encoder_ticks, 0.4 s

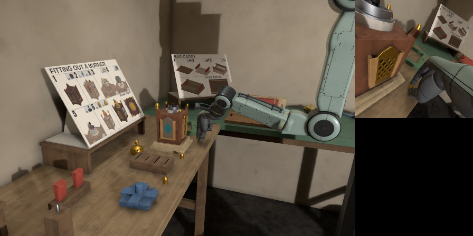R joints 5 -4 110 -30 -77 62, 537 -130 30, 18 2 -98, 43 -90 6, 1, tips 19 40 148, 22 69 150, 8 52 83, -13 48 74. Torso joints 663. Base. Camera 307 937 455, 29 -91 -30, -95 -31 2
2109,2000,3300,1709,1174,2751,1,19,40,148,22,69,150,8,52,83,-13,48,74,663,0,0,2048

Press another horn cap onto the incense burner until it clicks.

2171,2031,3398,1807,1125,2554,0,21,55,143,24,55,145,8,52,78,-13,50,69,663,0,0,2048
